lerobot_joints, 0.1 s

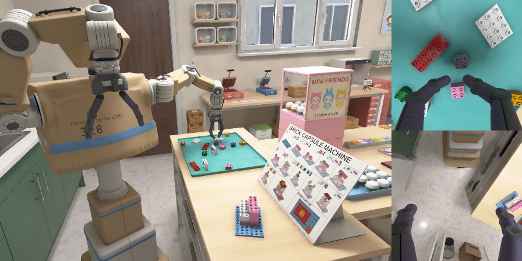R joints 148 -8 -114 71 -84 63 70, 342 -55 418, 0 0 -100, 0 100 0, 126, tips 0 -74 146, 0 74 147. L joints 78 128 -114 70 -60 19 -60, -107 711 71, 0 -1 -100, 8 100 -1, 19, tips 0 18 146, 0 -18 147. Torso joints 543. Base. Camera 1003 -282 629, -76 57 -33, 61 79 -4
{"right_j1.pos": 148.0, "right_j2.pos": -8.3, "right_j3.pos": -113.6, "right_j4.pos": 71.5, "right_j5.pos": -84.0, "right_j6.pos": 63.4, "right_j7.pos": 70.3, "right_grip.pos": 100, "right_thumb_x.pos": 0.0, "right_thumb_y.pos": -74.4, "right_thumb_z.pos": 146.1, "right_index_x.pos": 0.0, "right_index_y.pos": 73.6, "right_index_z.pos": 146.7, "left_j1.pos": 77.7, "left_j2.pos": 128.4, "left_j3.pos": -114.4, "left_j4.pos": 69.9, "left_j5.pos": -60.0, "left_j6.pos": 19.1, "left_j7.pos": -59.6, "left_grip.pos": 15, "left_thumb_x.pos": 0.0, "left_thumb_y.pos": 17.9, "left_thumb_z.pos": 146.0, "left_index_x.pos": 0.0, "left_index_y.pos": -17.6, "left_index_z.pos": 146.6, "t1.pos": 542.9, "forward.pos": 0.0, "left.pos": 0.0, "turn_left.pos": 0.0}

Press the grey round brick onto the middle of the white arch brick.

{"right_j1.pos": 148.0, "right_j2.pos": -8.3, "right_j3.pos": -113.7, "right_j4.pos": 71.5, "right_j5.pos": -84.0, "right_j6.pos": 63.4, "right_j7.pos": 70.3, "right_grip.pos": 100, "right_thumb_x.pos": 0.0, "right_thumb_y.pos": -74.4, "right_thumb_z.pos": 146.1, "right_index_x.pos": 0.0, "right_index_y.pos": 73.6, "right_index_z.pos": 146.8, "left_j1.pos": 77.7, "left_j2.pos": 127.5, "left_j3.pos": -116.7, "left_j4.pos": 65.1, "left_j5.pos": -58.7, "left_j6.pos": 21.7, "left_j7.pos": -61.9, "left_grip.pos": 16, "left_thumb_x.pos": 0.0, "left_thumb_y.pos": 18.7, "left_thumb_z.pos": 146.0, "left_index_x.pos": 0.0, "left_index_y.pos": -17.7, "left_index_z.pos": 146.5, "t1.pos": 542.9, "forward.pos": 0.1, "left.pos": 0.0, "turn_left.pos": 0.0}
